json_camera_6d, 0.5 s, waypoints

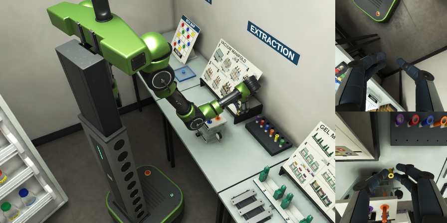R 415 -6 1640, 12 75 65, 51 52 -69, 11, tips 0 -13 147, 12 19 146, -12 10 147. L -407 -200 1938, 20 72 67, -94 -5 34, 22, tips 0 20 146, 12 -19 146, -12 -18 146. Base. Camera 2148, -7 -70 -71
{"right": {"position": [0.415, -0.006, 1.640], "rotation": [0.855, -0.413, 0.315, 0.505, 0.519, -0.690], "gripper": 0.011, "thumb": [0.000, -0.013, 0.147], "index": [0.012, 0.019, 0.146], "middle": [-0.012, 0.010, 0.147]}, "left": {"position": [-0.407, -0.200, 1.938], "rotation": [-0.276, 0.696, -0.662, -0.940, -0.051, 0.339], "gripper": 0.022, "thumb": [0.000, 0.020, 0.146], "index": [0.012, -0.019, 0.146], "middle": [-0.012, -0.018, 0.146]}, "base": [0.000, 0.000, 0.000]}

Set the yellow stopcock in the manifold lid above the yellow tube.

{"right": {"position": [0.282, -0.035, 1.592], "rotation": [0.994, -0.001, -0.105, -0.078, 0.659, -0.748], "gripper": 0.007, "thumb": [0.000, -0.011, 0.146], "index": [0.012, 0.019, 0.147], "middle": [-0.012, 0.007, 0.146]}, "left": {"position": [-0.407, -0.200, 1.939], "rotation": [-0.276, 0.697, -0.662, -0.939, -0.051, 0.339], "gripper": 0.022, "thumb": [0.000, 0.020, 0.146], "index": [0.012, -0.019, 0.146], "middle": [-0.012, -0.019, 0.146]}, "base": [0.000, 0.000, 0.000]}
